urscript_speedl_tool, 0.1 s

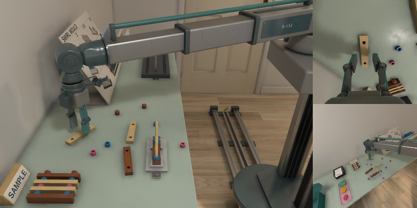R -238 513 737, 0 100 -1, 84 0 -55, 42. Camera 554, 0 50 86, 100 -1 0

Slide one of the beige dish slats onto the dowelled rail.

speedl(in_tool([-0.003, -0.001, 0.064, 0.00, 0.00, 0.00]), a=5)
rq_move(143)
